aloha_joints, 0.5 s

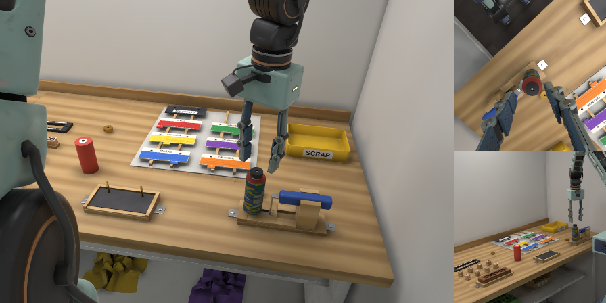R joints -12 31 -43 110 27 50 161, 450 -171 171, 0 0 -100, 44 90 0, 50. Torso joints 381. Base. Camera -67 -170 541, 81 10 -58, 15 -99 4
[-0.213, 0.538, -0.754, 1.914, 0.472, 0.880, 2.815, 0.36, 0.381, 0.000, 0.000, 0.000]

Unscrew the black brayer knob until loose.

[-0.201, 0.559, -0.735, 1.920, 0.491, 0.854, 2.794, 0.29, 0.381, 0.000, 0.000, 0.000]
